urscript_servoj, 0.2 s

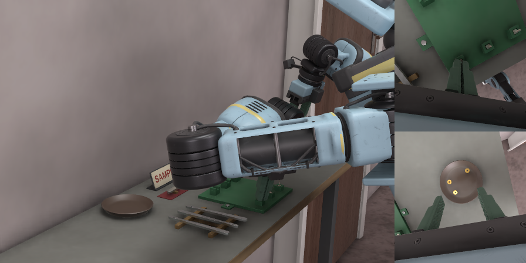R joints 90 61 -47 129 -109 104 64, 462 -299 118, 30 -3 -95, -12 -99 -1, 60. L joints 109 35 -89 135 -119 82 60, 388 61 36, 26 -23 -94, -66 -75 0, 2. Torso joints 353. Base. Camera -168 1343 570, 48 -84 -27, -87 -50 3
servoj([1.5654, 1.0612, -0.8171, 2.2495, -1.8972, 1.8107, 1.1205]) # right
rq_move(117) # right
servoj([1.9018, 0.6025, -1.5609, 2.3535, -2.0740, 1.4345, 1.0433]) # left
rq_move(251) # left
set_torso([0.353])
set_base([0.000, 0.000, 0.0000])

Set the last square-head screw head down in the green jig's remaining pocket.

servoj([1.8987, 0.6047, -1.5642, 2.3527, -2.0782, 1.4288, 1.0331]) # left
rq_move(218) # left
